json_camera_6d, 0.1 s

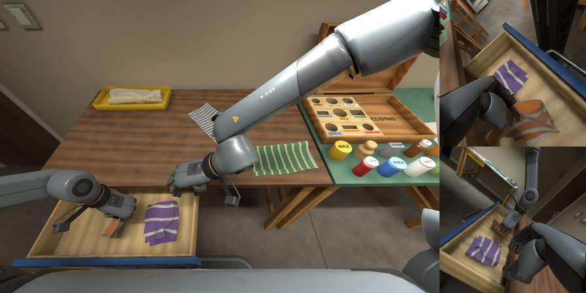R -94 134 496, -15 60 79, -99 -13 -9, 34, tips 17 21 123, 26 72 124, 6 72 124, -15 72 121. L -336 241 577, -39 56 73, -92 -22 -32, 0, tips 16 -35 124, 24 -51 124, 6 -50 126, -13 -48 121. Base. Head 0 52. Camera 1414, 0 -62 -79
{"right": {"position": [-0.094, 0.134, 0.496], "rotation": [-0.044, 0.794, -0.607, -0.987, -0.127, -0.094], "gripper": 0.034, "thumb": [0.017, 0.021, 0.123], "index": [0.026, 0.072, 0.124], "middle": [0.006, 0.072, 0.124], "ring": [-0.015, 0.072, 0.121]}, "left": {"position": [-0.336, 0.241, 0.577], "rotation": [0.014, 0.796, -0.605, -0.922, -0.224, -0.317], "gripper": 0.000, "thumb": [0.016, -0.035, 0.124], "index": [0.024, -0.051, 0.124], "middle": [0.006, -0.050, 0.126], "ring": [-0.013, -0.048, 0.121]}, "base": [0.000, 0.000, 0.000], "head": [0.002, 0.907]}

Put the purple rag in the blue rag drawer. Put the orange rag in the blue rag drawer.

{"right": {"position": [-0.094, 0.134, 0.496], "rotation": [-0.044, 0.794, -0.607, -0.987, -0.127, -0.094], "gripper": 0.034, "thumb": [0.017, 0.021, 0.123], "index": [0.026, 0.072, 0.124], "middle": [0.006, 0.072, 0.124], "ring": [-0.015, 0.072, 0.121]}, "left": {"position": [-0.330, 0.243, 0.579], "rotation": [0.014, 0.796, -0.605, -0.922, -0.225, -0.317], "gripper": 0.000, "thumb": [0.020, -0.065, 0.110], "index": [0.023, -0.036, 0.117], "middle": [0.006, -0.040, 0.120], "ring": [-0.013, -0.047, 0.121]}, "base": [0.000, 0.000, 0.000], "head": [0.004, 0.906]}
